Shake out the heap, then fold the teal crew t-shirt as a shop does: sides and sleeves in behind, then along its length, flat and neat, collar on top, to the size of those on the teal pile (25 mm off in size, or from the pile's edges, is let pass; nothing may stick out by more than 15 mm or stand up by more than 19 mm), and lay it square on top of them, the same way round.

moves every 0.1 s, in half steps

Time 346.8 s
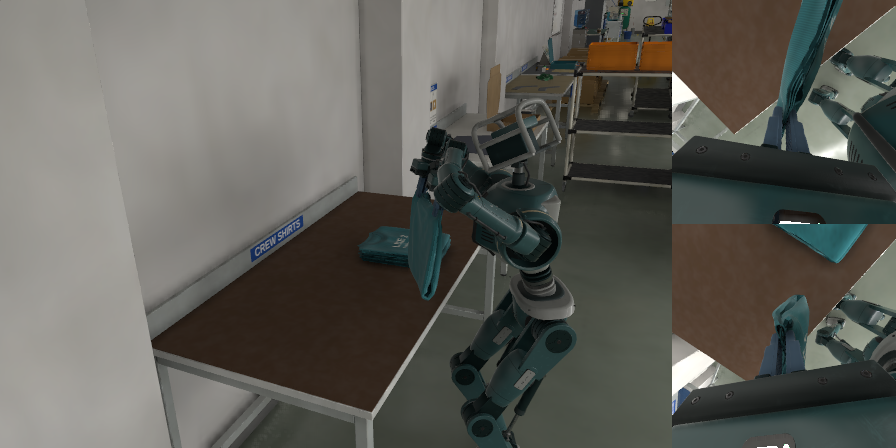C521 R566669733475597498592524532007e597640803 L574668682476597498596524515008e573624609

R537498501501506498500 L514500494498512499500
R523500501500504500500 L510500495498508499500
R508500500500502500500
hold
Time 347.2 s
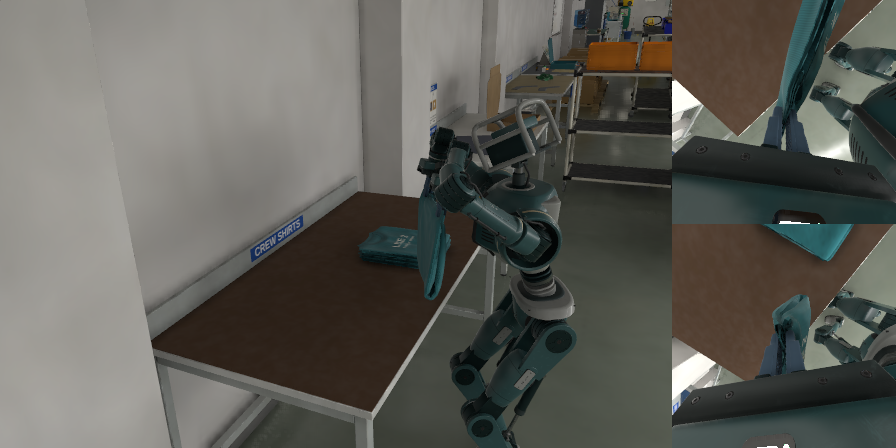C521 R573669733475597498593524529007e599639804 L576668681476597498597524508008e573624609

hold
hold
hold
hold
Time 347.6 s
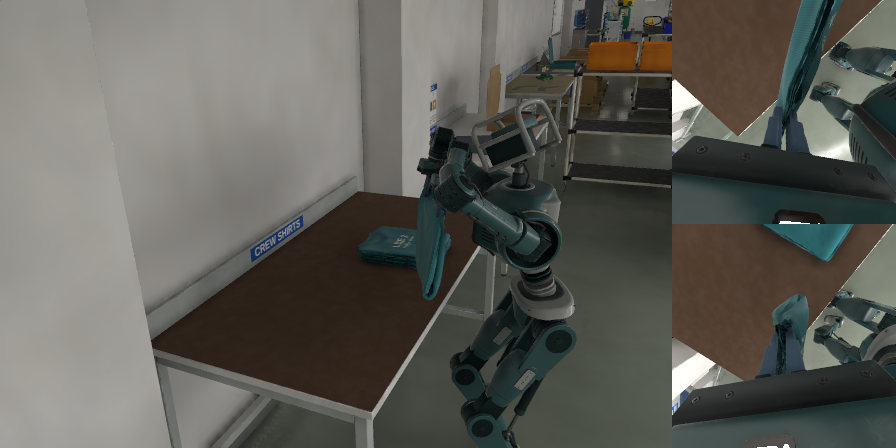C521 R573669733476597498593524528007e599639804 L576669681476597498597524508008e573624609

hold
hold
hold
hold
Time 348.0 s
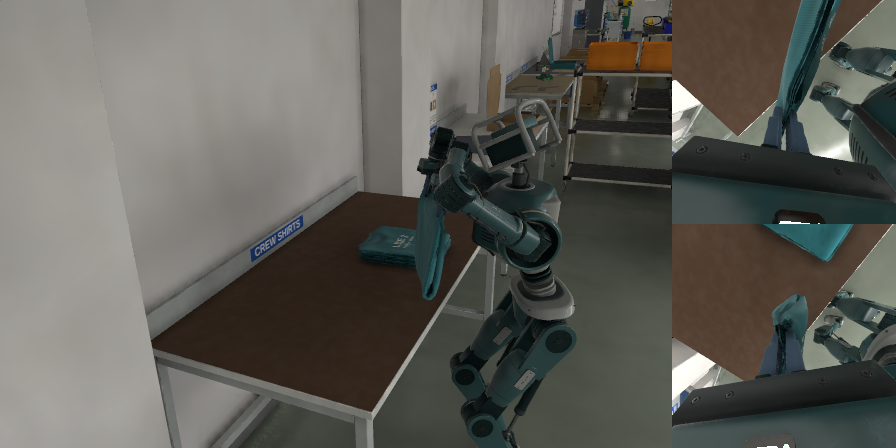C521 R573669733476597498593524529007e599639804 L576669681476597498597524508008e573624609

hold
hold
hold
hold
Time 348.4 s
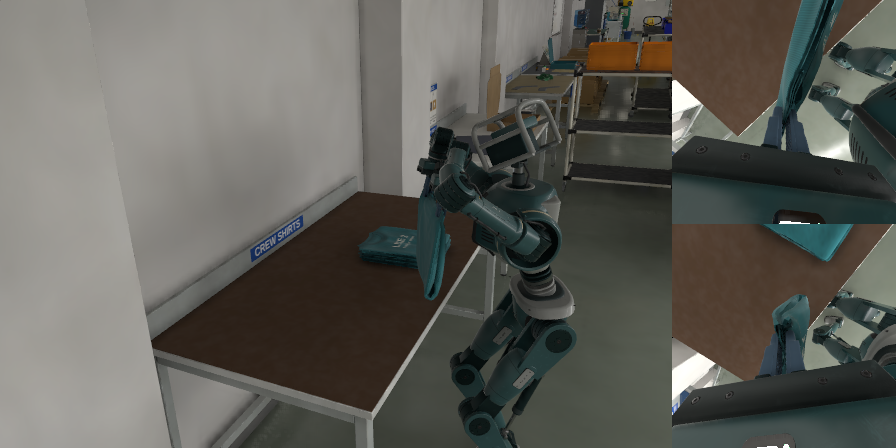C521 R573669733476597498593524529007e599639804 L576669681476597498597524508008e573624609

hold
hold
hold
hold
hold
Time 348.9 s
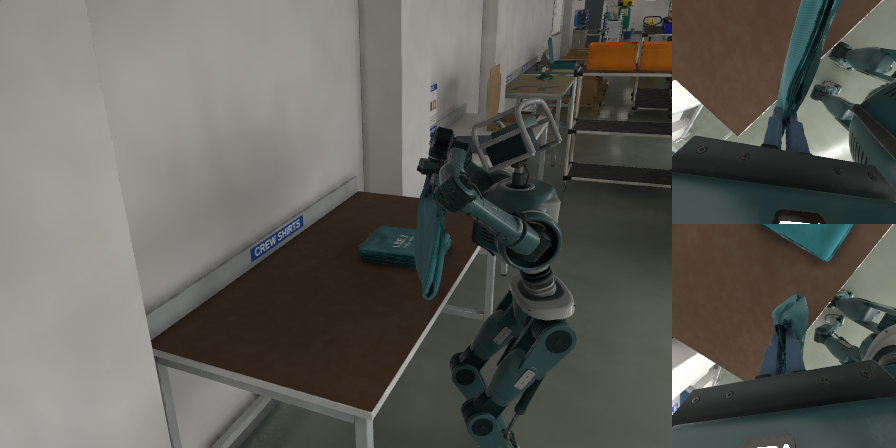C521 R573669733476597498593524529007e599639804 L576669681476597498597524508008e573624609

B499496495
B498490484
B497482472
B496475463
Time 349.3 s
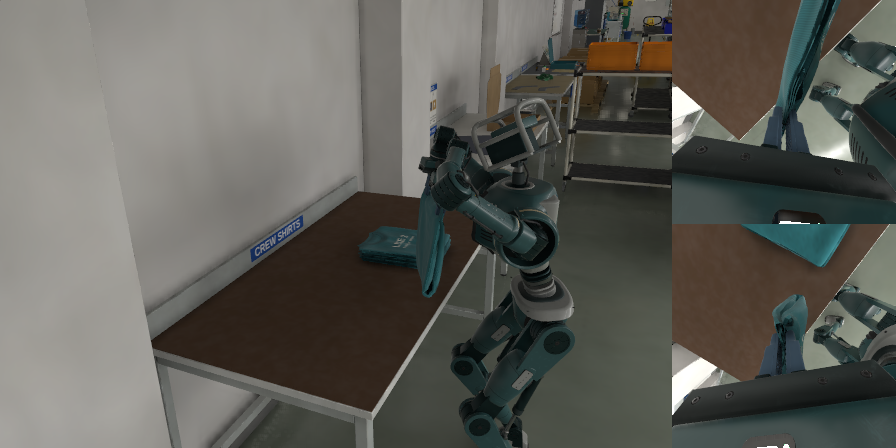C521 R575669739476597500594524525007e605639810 L577669687476597500597524504007e571624615

B494470457
B494468453
L502498501 B494469453
B494472457
